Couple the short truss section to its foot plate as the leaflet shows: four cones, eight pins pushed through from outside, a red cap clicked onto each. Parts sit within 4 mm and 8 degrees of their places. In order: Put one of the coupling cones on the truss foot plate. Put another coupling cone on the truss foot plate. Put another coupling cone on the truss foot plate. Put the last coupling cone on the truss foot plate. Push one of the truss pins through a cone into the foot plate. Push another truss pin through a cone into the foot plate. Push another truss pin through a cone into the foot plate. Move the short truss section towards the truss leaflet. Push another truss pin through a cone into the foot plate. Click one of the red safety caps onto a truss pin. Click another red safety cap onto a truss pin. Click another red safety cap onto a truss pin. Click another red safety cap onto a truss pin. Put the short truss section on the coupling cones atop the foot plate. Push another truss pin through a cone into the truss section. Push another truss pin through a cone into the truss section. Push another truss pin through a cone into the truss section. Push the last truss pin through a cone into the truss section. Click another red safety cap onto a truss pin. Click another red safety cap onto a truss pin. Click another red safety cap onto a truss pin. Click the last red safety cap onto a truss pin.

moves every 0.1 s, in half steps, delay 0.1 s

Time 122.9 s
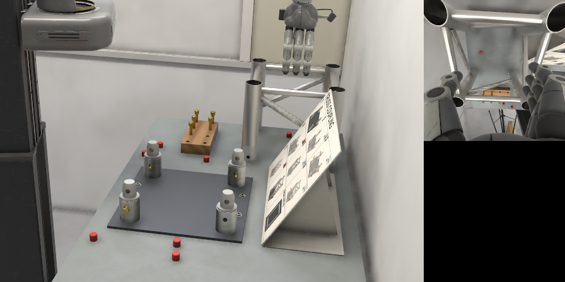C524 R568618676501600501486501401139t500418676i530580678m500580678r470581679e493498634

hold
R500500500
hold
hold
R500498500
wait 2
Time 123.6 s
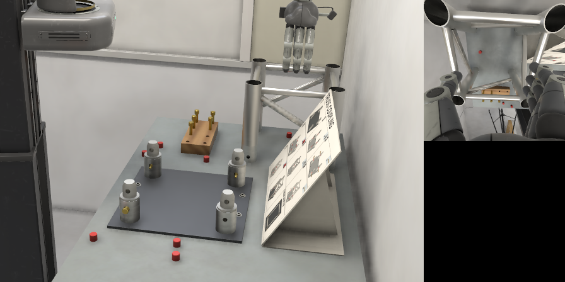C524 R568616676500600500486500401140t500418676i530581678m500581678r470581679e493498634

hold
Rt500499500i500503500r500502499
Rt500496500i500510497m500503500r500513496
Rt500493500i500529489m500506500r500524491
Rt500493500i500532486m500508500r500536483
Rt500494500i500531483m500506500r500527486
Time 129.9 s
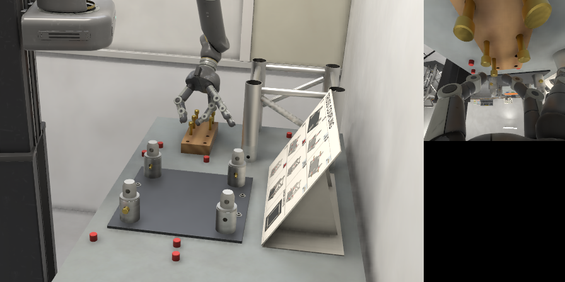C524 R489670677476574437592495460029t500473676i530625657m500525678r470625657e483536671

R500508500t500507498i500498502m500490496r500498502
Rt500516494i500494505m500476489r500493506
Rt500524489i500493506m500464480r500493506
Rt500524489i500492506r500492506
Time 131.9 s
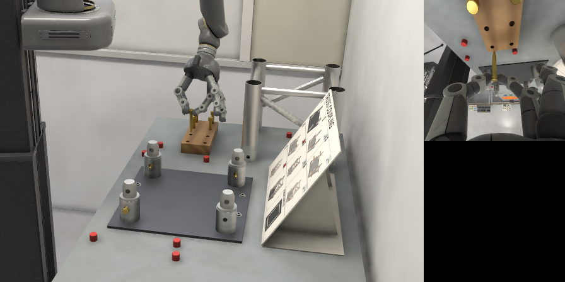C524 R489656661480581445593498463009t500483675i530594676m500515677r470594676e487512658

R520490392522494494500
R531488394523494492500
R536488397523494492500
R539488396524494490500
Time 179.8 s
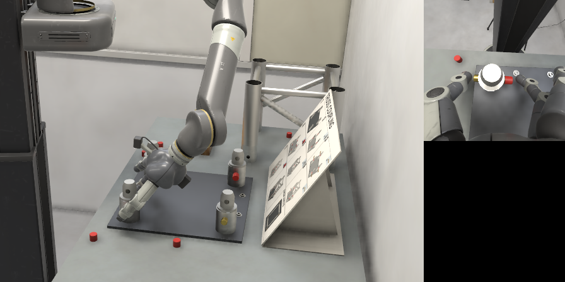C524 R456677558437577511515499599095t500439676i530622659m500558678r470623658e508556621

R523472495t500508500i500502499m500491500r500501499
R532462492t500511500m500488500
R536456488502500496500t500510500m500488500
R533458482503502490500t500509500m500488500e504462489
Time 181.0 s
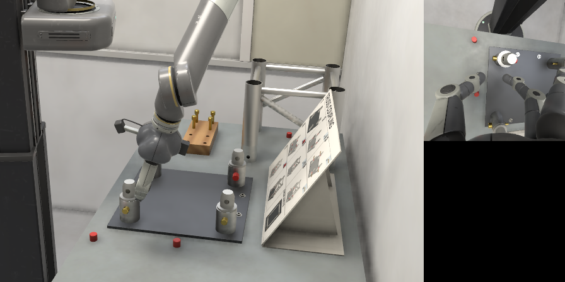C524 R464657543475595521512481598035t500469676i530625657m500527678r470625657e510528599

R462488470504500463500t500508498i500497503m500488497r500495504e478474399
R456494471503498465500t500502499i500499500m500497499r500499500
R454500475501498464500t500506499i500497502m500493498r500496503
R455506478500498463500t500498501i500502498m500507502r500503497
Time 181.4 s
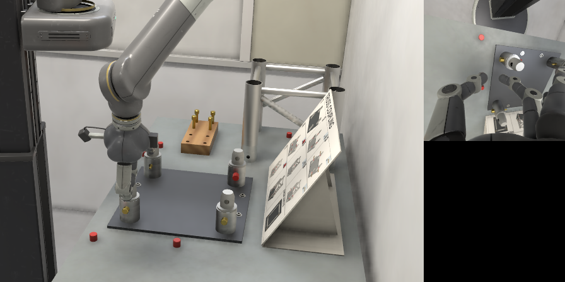C524 R456655536501597524505476597023t500473675i530622659m500520676r470622659e505522577

R455514482497498464500t500498501r500503498
R457522488497496464500
R459528496494496465500
R460532498492498466500
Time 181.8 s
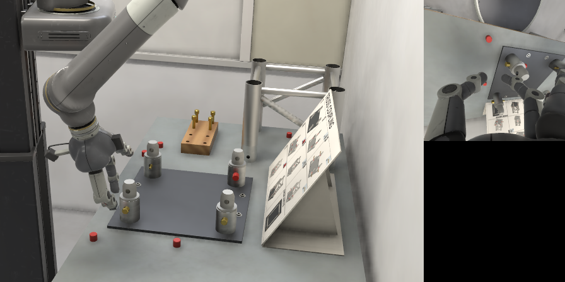C524 R448659533524594523497477597030t500472675i530625657m500525678r470625657e494524551

R462536502492498466500
R463536505490498465500
R465538506487500465500e406564414
R467540507486500467500
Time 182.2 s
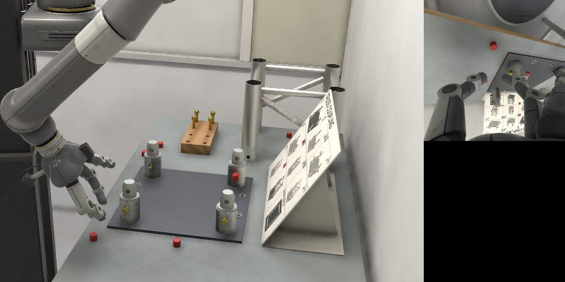C524 R441666533547586517490485598031t500472675i530625657m500526678r470625657e476535528

R473540508486500472500
R480540507489500478500
R488538505495500488500
R495530504498500495500
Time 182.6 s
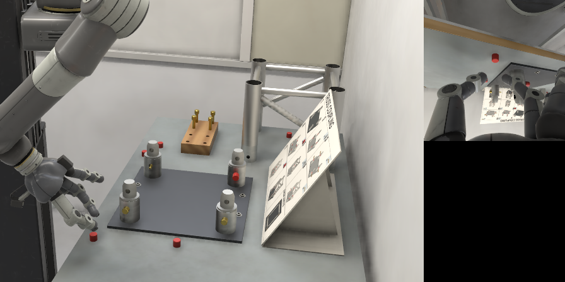C524 R435676534566575509488498599031t500472675i530625657m500526678r470625657e456550515

R499520502
hold
hold
hold
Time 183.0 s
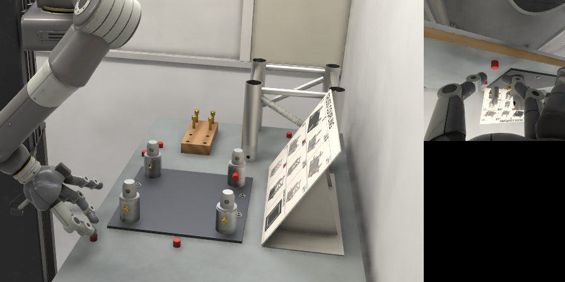C524 R434679534567574509488499599031t500472675i530625657m500526678r470625657e452554514

hold
hold
R500510500
R502522501
R502526501
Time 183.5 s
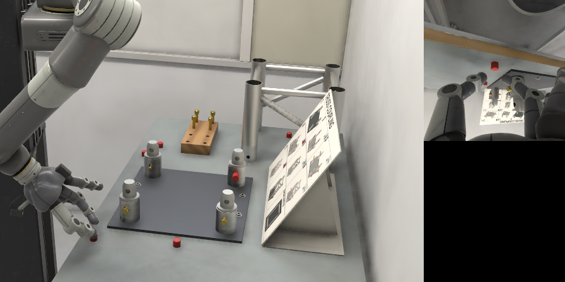C524 R434681534567574509488498599031t500472675i530625657m500526678r470625657e452555514

R500524500t500503500m500496500
R499518502t500510500m500495500
R500512500m500495500
R500506500t500504500m500495500
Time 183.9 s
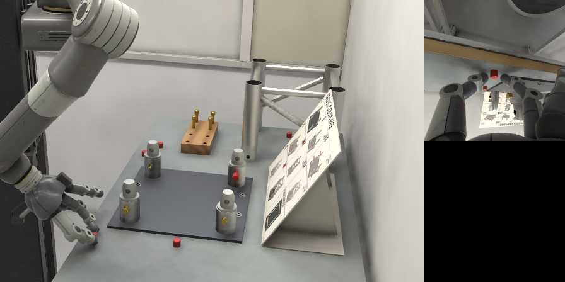C524 R434686534567574509488498599022t500477676i530625657m500522678r470625657e451559514

Rt500503500m500495500
Rt500501500m500498500
Rt500505499i500497503m500494498r500497502
Rt500508498i500493506m500490496r500493506
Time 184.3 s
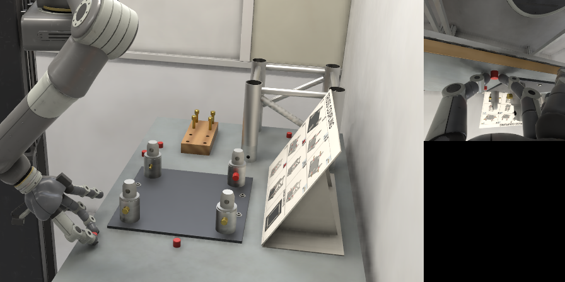C524 R434686534567574509488499599016t500479676i530625657m500519678r470624657e451560514

Rt500509497i500493506m500490496r500493506
R501496503i500492506r500492506
R501490503i500492506m500491497r500492506
Rt500507498i500492506m500492497r500492506
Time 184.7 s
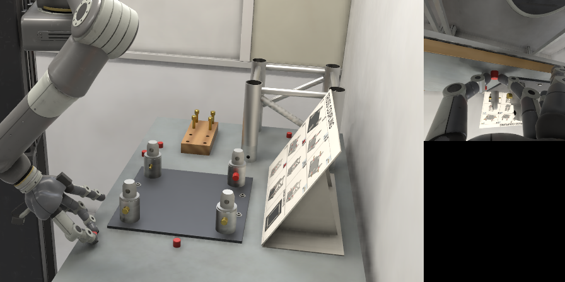C524 R434685534567574509488499599013t500481675i530616664m500517677r470615665e451559514

Rt500504499i500492505m500496499r500492505
Rt500503499i500493504m500497499r500494504
Ri500496502r500497501
R500498500i500498501r500498501
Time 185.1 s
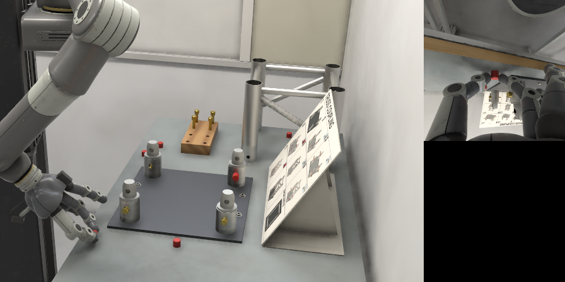C524 R434685534567574509488499599014t500481676i530606670m500518678r470607670e452558514

R500488500r500499500
R500476500502502501500i500501500r500501500
R502470505505504503500
R502470513511506506500
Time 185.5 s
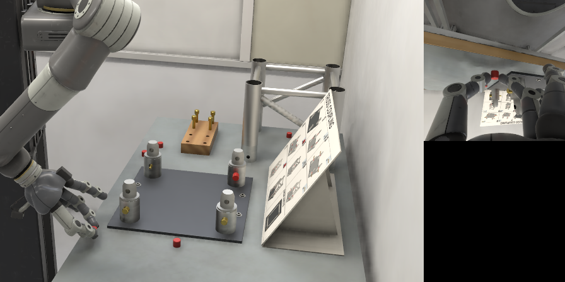C524 R434681534566574509489497599014t500481676i530607670m500518678r470607670e452556514

R503476520519508511500
R504484525526512514500t500504499m500494498r500501499
R503488527529514518500i500499500m500493498r500499500
R505490528529514518500t500505498i500497501m500492497r500497501
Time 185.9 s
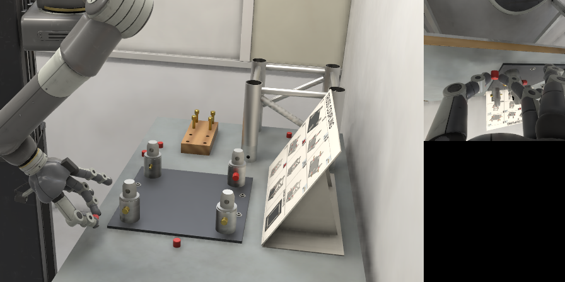C524 R435676539560578516498481598014t500481676i530607671m500518678r470607670e458550516

R507490529529514518500t500506498i500495503m500491497r500494503
R506490531529514518500t500507497i500493504m500490496r500492504e536486522
R504488530527514517500i500493504m500489496r500492504e534486521
R506488531527514517500r500494503
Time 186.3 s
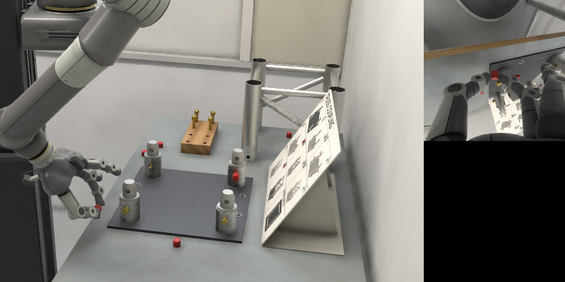C524 R436674545553581526511463592013t500481675i530602673m500518678r470601673e466545521

R506488531529516518500t500507498i500497501
R506488531528516520500
R508488532528514520500i500498501r500498501
R508490532528514520500
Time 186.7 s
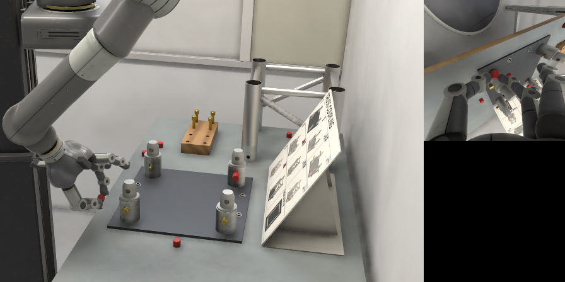C524 R437671553544581538531446579013t500482675i530596676m500518678r470596676e471542524

R510492531526514519500
R515494531526514519500
R519496528528514520500
R520496529526516519500
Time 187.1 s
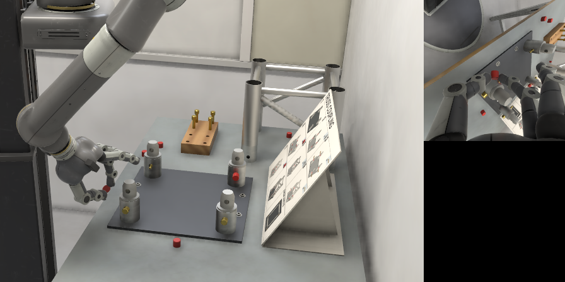C524 R440670560537578550548438562013t500482676i530595676m500518678r470595676e476539528

R523498533526518519500e516500513
R524500539524518518500e512504511
R523502545524520515500e505506503
R520502550524524515500e496516498
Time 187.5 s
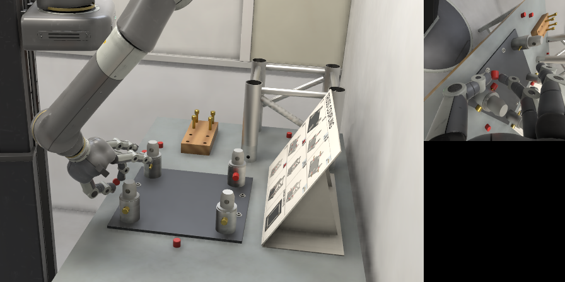C524 R445669568534573560564436542013t500482676i530595676m500518678r470595676e479539531

R515504552524526515500
R512502552522524514500
R511502554523524513500
R511504554523524513500
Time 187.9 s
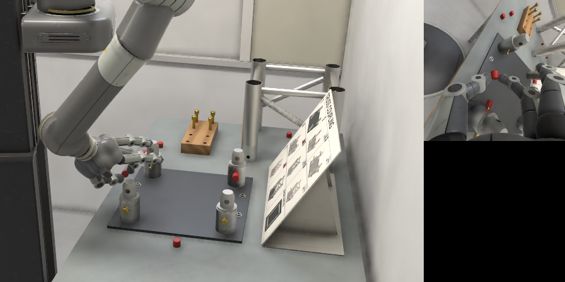C524 R448670579537567565576438520013t500482676i530595676m500518678r470595676e478542530

R512502552522524514500
R513502551522524514500
R519510545518520512500
R524518536514514508500
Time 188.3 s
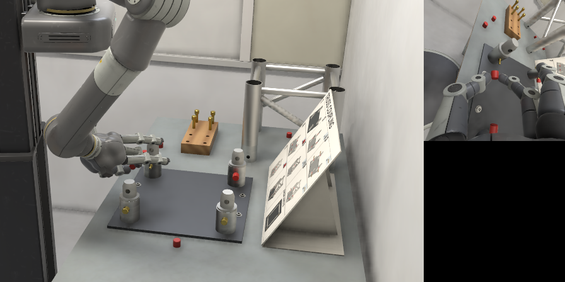C524 R451670591543560568584446495013t500482676i530595676m500518678r470595676e474547527

R533528523507508504500
R538534514
R529526509i500499500m500490497
R516514509m500489496
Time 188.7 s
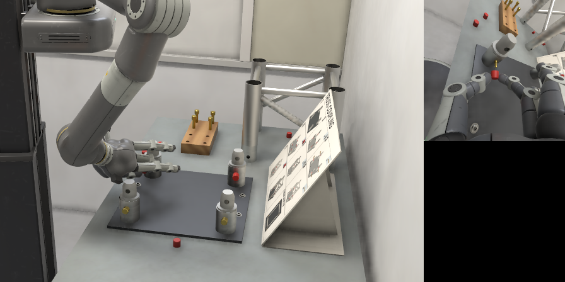C524 R459677597545557569585450485013t500482676i530595676m500518678r470595676e474553527

R506506506t500506498m500491497
R501500503t500503499i500502499m500494499r500501499
Ri500506497m500496499r500506497
Ri500509496r500509496
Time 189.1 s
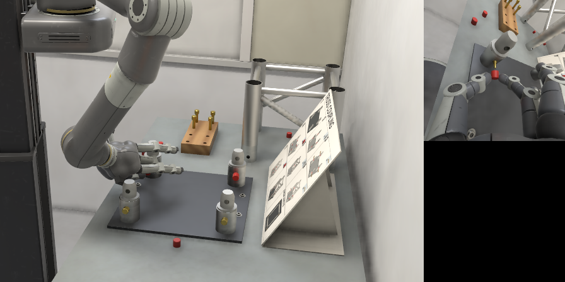C524 R460678598545557569585450486013t500482676i530594676m500518678r470594676e475554528

Ri500509495m500495498r500509496
Ri500507496r500506496
Rt500502499i500505497r500504497
hold
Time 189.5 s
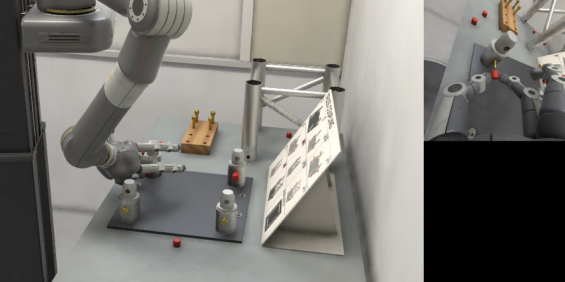C524 R460678598545557568585450486014t500482676i530605671m500519678r470604671e475554528

hold
R502502505502500501500
R503502511503502499500
R503502511
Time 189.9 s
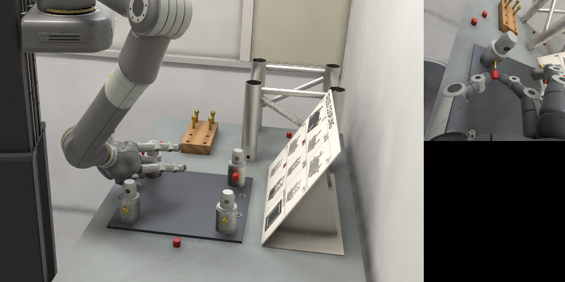C524 R460678599545557569586450485014t500481676i530607670m500519678r470606670e475554528

R500500509
R500500509
R501500510
R502500513
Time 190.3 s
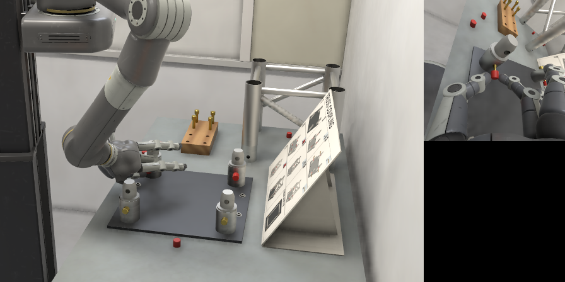C524 R460678601546556569585450484014t500481676i530607670m500519678r470606670e475556528

R502500513
R501500507
hold
hold
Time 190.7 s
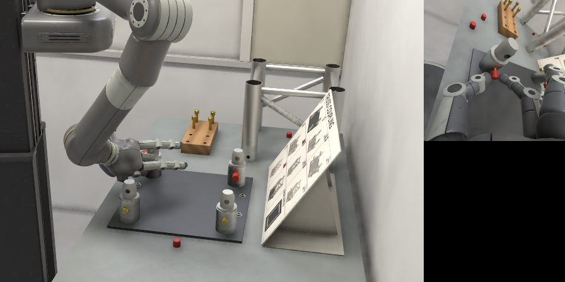C524 R461678603546556569585450484014t500481676i530607670m500519678r470606670e475556528

Rt500502499m500498499
Rt500499500m500499500
Rt500498500m500501500
Rt500497500m500503500
Rt500497500m500504500
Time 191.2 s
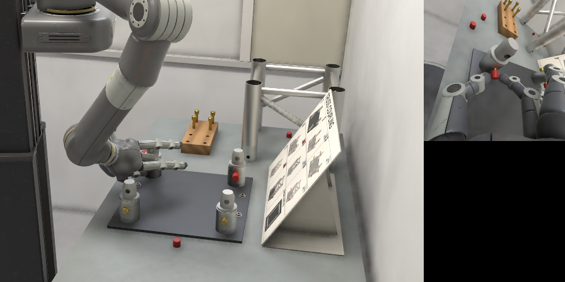C524 R461678603546556569585450484017t500480676i530607670m500520678r470606670e475556528

hold
Rt500497500i500509494m500501500r500509495
Ri500513491r500513491
Ri500513490r500513491
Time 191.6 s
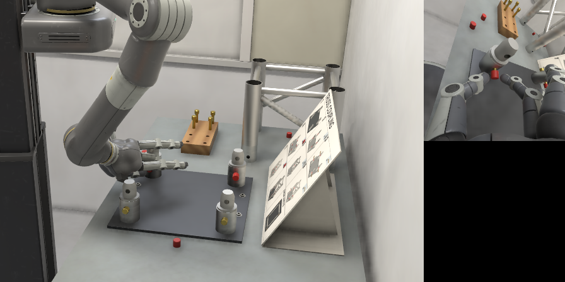C524 R461678603546556569585450484023t500477676i530611667m500523678r470612667e475556528

Ri500509493r500509493
Ri500506495r500506495
hold
Rr500502498
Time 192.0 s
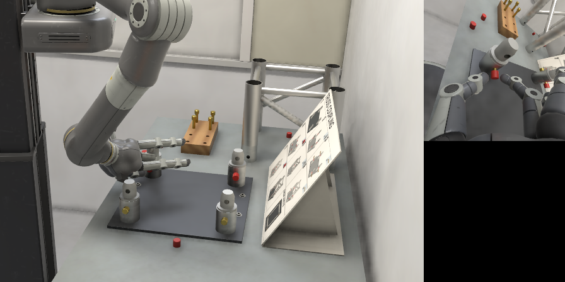C524 R461678603546556569585450484024t500476676i530623658m500523678r470623658e475556528

R498500495i500501499
R497498485
R489492474t500491500m500508500
R476480469t500483500m500516500
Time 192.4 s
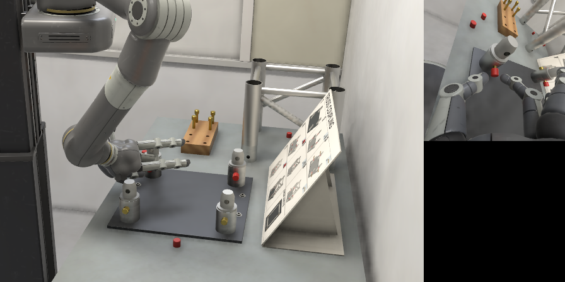C524 R460678600546556569585450484024t500475676i530624657m500523678r470624657e475556528

R468468471502498501500t500476500m500524500
R466458483501492503500t500473500m500526500
R480458496497484505500t500477500m500522500
R504468502495474509500
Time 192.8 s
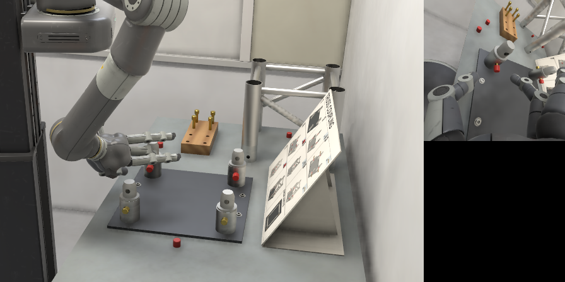C524 R453670595542557570586451488076t500450676i530624657m500549679r470624657e474550526

R522478505497466510500
R528486506497464510500
R530492507496464511500e573458595
R529496509494464511500
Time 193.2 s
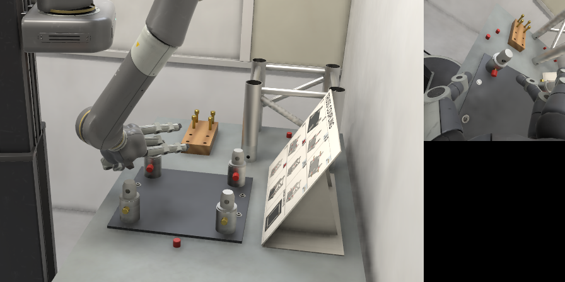C524 R457666596520562576590457511096t500439676i530624657m500559679r470624657e488537540

R530498512493466508500
R530496512493466508500
R528496511493464508500
R526496514492464507500
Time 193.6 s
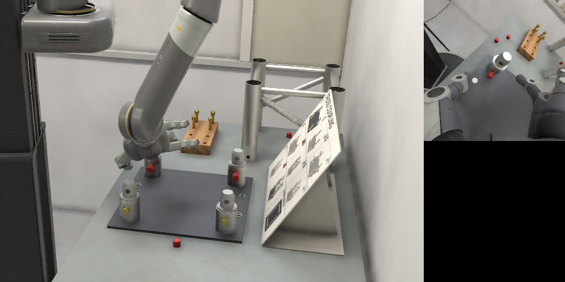C524 R463665599495566575586465537097t500439676i530624657m500559679r470624657e500529561

R525498516492466507500
R524498515489466508500
R524500515487466507500
R524500518488466505500
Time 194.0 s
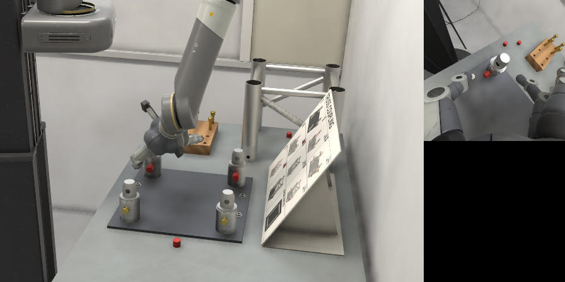C524 R468665602472571565574473561097t500439676i530624657m500559679r470624657e506524582

R522500519490466506500
R519500520488466505500
R518502521489466503500
R514504524489466503500
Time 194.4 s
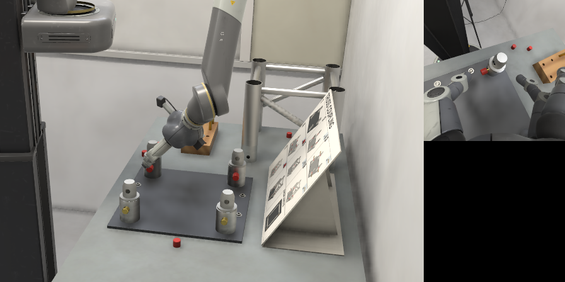C524 R472665605455574549557481580097t500439676i530624657m500559679r470624657e508521603

R513504523486466504500
R510504524486466504500
R505504523486466504500
R499506522486466504500
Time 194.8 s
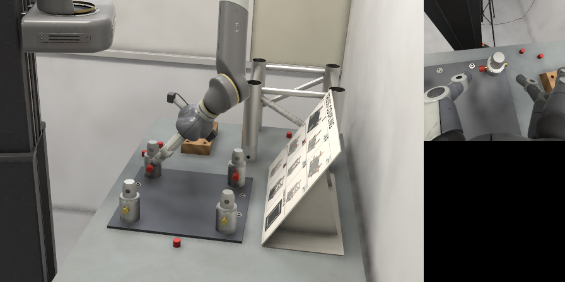C524 R474666610442576528534491594097t500439676i530624657m500559679r470624657e506521624

R492510518489470503500
R482516513493480501500
R477522508497490501500
R477526505
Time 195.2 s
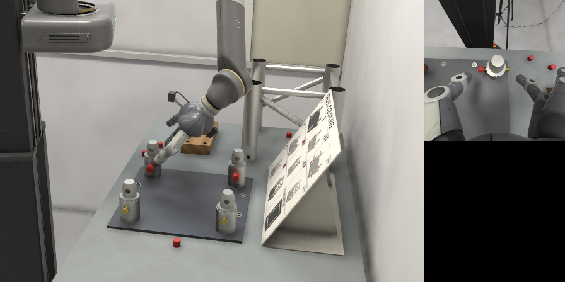C524 R472669613437577512516498599097t500439676i530624657m500559679r470624657e501524640

R476530503
R475530504
R477526504
R483520502
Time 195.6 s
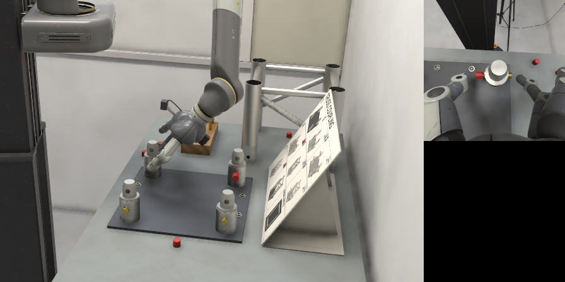C524 R466675614436576511515498599097t500439676i530624657m500559679r470624657e502530641

R491512500
R496504500
hold
hold
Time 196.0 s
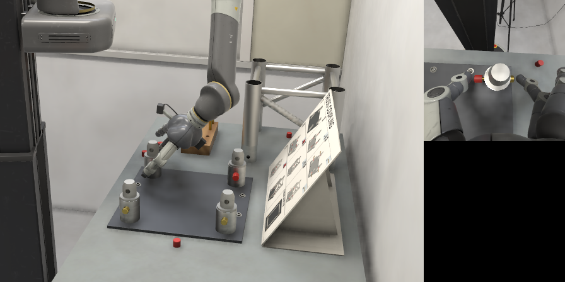C524 R464678614436576511515498599097t500439676i530624657m500559679r470624657e502532641

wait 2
Rt500509500m500493500
R501500503t500512500m500489500
Rm500489500
Rt500503500i500499501r500499501
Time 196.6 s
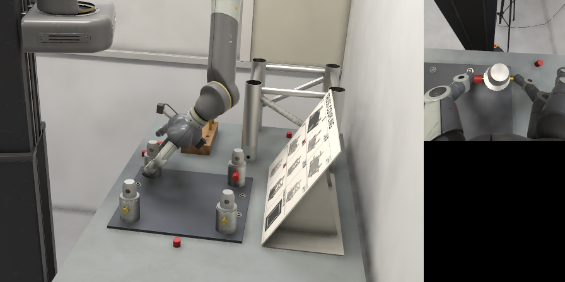C524 R464678615437576511515498599082t500447676i530624657m500552679r470624657e502532641

Rt500512499i500494505m500480497r500494505
Rt500521497i500493506m500467493r500493506
Rt500524496i500492506m500465492r500492506
Rt500526495i500492506m500465492r500492506
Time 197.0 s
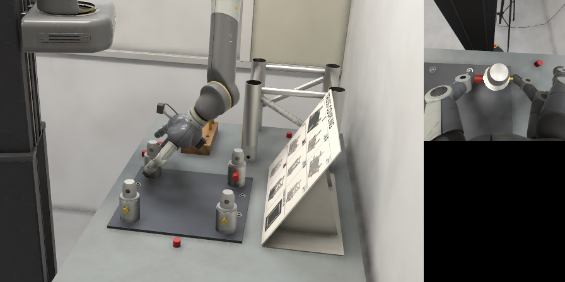C524 R464678615437576511515498599076t500448676i530619662m500548678r470619662e502532641

Rt500523497i500492506m500469494r500492506
Rt500520497i500492505m500472495r500492505
Rt500518498i500492505m500474496r500492505
Rt500517498i500492505m500476496r500492505
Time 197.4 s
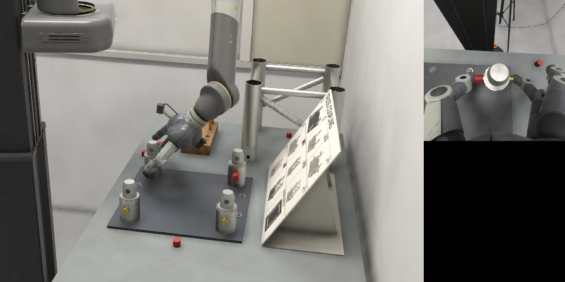C524 R464678615437576511515498599076t500449676i530609669m500549678r470609669e502532641

Rt500516498i500492505m500477496r500492505
Ri500492504r500492504
Ri500493503r500494503
Rt500515498i500494502r500495502
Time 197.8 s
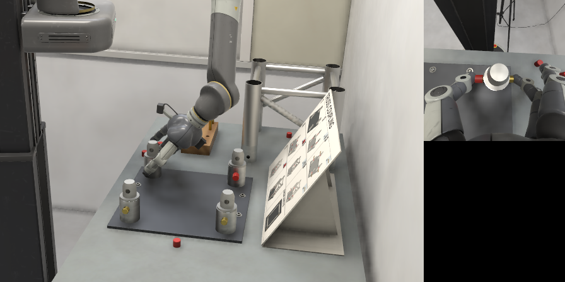C524 R464678615437576511515498599077t500449676i530599674m500549678r470599674e502532641

Ri500496502r500496502
Ri500498501
hold
hold
Rt500508500m500488499
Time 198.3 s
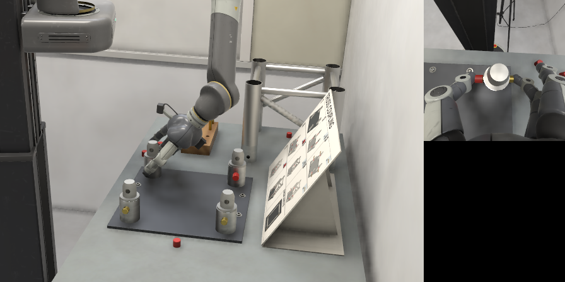C524 R464678615437576511515498599077t500449676i530595676m500549678r470595676e502532641

R501500498t500499500m500499500
Rt500499500m500501500r500501500
Rt500498500m500503500
Rt500497500m500503500
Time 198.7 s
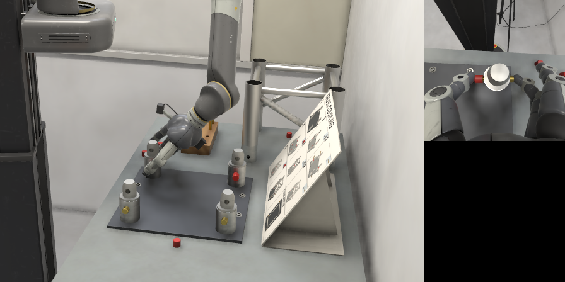C524 R464678615437576511516498599081t500447676i530594676m500551678r470595676e502532641

Rt500492500i500509496m500507500r500508496
Rt500493500i500519490r500515491
Rt500495500i500520488r500521487
Ri500516489r500519487
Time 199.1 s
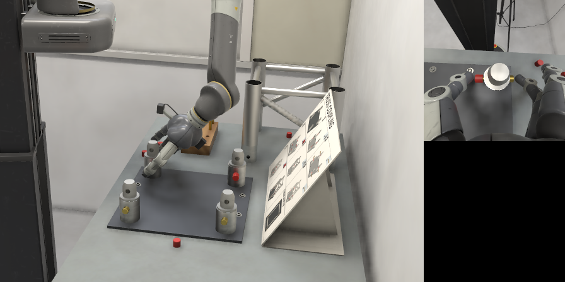C524 R465678615437576511515498599093t500441676i530608670m500557678r470606671e502532641

Ri500512490r500513490
Ri500509493r500507494
Rr500504496
R501496498i500503498
